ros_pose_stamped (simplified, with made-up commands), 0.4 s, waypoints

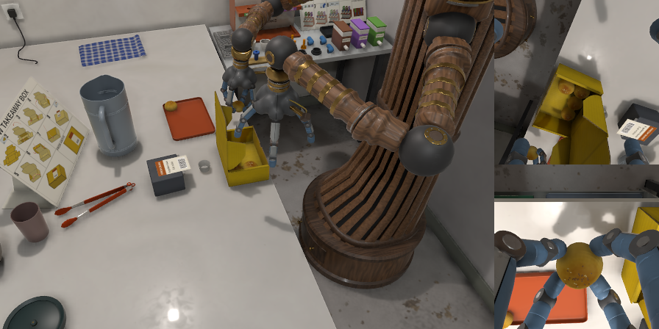R 579 -198 861, 8 0 -100, 70 71 6, 43, tips 0 -29 178, 33 0 178, 0 34 178, -31 0 178. L 565 232 1046, 0 -6 -100, 33 94 -5, 195, tips 0 109 179, 110 0 179, 0 -110 179, -110 0 179. Base. Camera 876 1127 1836, -18 -70 -69, -97 25 0
right_pose: {position: {x: 0.5792, y: -0.1979, z: 0.8606}, orientation: {x: 0.378, y: 0.925, z: 0.016, w: 0.037}}
right_gripper: {position: 0.0431}
right_thumb: {thumb_x: 0.0000, thumb_y: -0.0291, thumb_z: 0.1785}
right_index: {index_x: 0.0330, index_y: 0.0001, index_z: 0.1784}
right_middle: {middle_x: -0.0001, middle_y: 0.0336, middle_z: 0.1781}
right_ring: {ring_x: -0.0314, ring_y: -0.0002, ring_z: 0.1785}
left_pose: {position: {x: 0.5655, y: 0.2315, z: 1.0463}, orientation: {x: 0.170, y: 0.985, z: -0.028, w: 0.006}}
left_gripper: {position: 0.1954}
left_thumb: {thumb_x: 0.0000, thumb_y: 0.1095, thumb_z: 0.1792}
left_index: {index_x: 0.1097, index_y: 0.0000, index_z: 0.1791}
left_middle: {middle_x: 0.0001, middle_y: -0.1096, middle_z: 0.1790}
left_ring: {ring_x: -0.1097, ring_y: 0.0003, ring_z: 0.1790}
base: {forward: 0.0000, left: 0.0000, turn_left: 0.000}

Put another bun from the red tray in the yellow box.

right_pose: {position: {x: 0.5498, y: -0.1151, z: 0.8665}, orientation: {x: 0.386, y: 0.921, z: 0.020, w: 0.053}}
right_gripper: {position: 0.0406}
right_thumb: {thumb_x: 0.0000, thumb_y: -0.0285, thumb_z: 0.1783}
right_index: {index_x: 0.0320, index_y: 0.0001, index_z: 0.1778}
right_middle: {middle_x: -0.0001, middle_y: 0.0321, middle_z: 0.1780}
right_ring: {ring_x: -0.0300, ring_y: -0.0002, ring_z: 0.1784}
left_pose: {position: {x: 0.5659, y: 0.2317, z: 1.0464}, orientation: {x: 0.170, y: 0.985, z: -0.028, w: 0.006}}
left_thumb: {thumb_x: 0.0000, thumb_y: 0.1094, thumb_z: 0.1793}
left_index: {index_x: 0.1096, index_y: 0.0000, index_z: 0.1792}
left_middle: {middle_x: 0.0001, middle_y: -0.1095, middle_z: 0.1791}
left_ring: {ring_x: -0.1096, ring_y: 0.0003, ring_z: 0.1790}
